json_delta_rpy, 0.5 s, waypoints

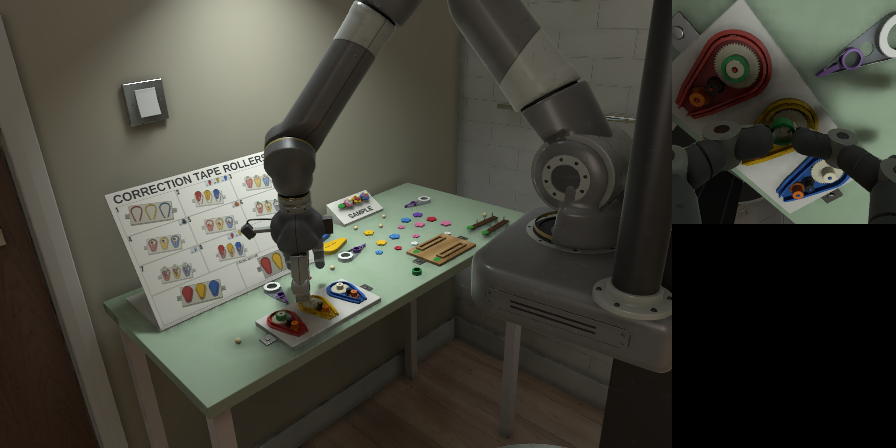R 491 188 50, 3 -2 -100, 68 -74 4, 13, tips 0 -20 158, 30 106 170, 0 16 160, -30 105 171. Base. Camera -177 801 569, 63 -67 -39, -75 -66 -7

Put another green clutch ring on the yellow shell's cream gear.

{"arm": {"position": {"x": -3.7, "y": -14.0, "z": -9.7}, "rotation": {"roll": -0.1, "pitch": 0.3, "yaw": 0.0}, "grip": 0.00, "thumb": {"thumb_x": 0.0, "thumb_y": 2.8, "thumb_z": -1.2}, "index": {"index_x": 0.0, "index_y": -0.4, "index_z": 0.2}, "middle": {"middle_x": 0.0, "middle_y": -4.0, "middle_z": -2.0}, "ring": {"ring_x": 0.0, "ring_y": 0.1, "ring_z": -0.1}}, "base": {"forward": 0.1, "left": 0.0, "turn_left": 0.0}}
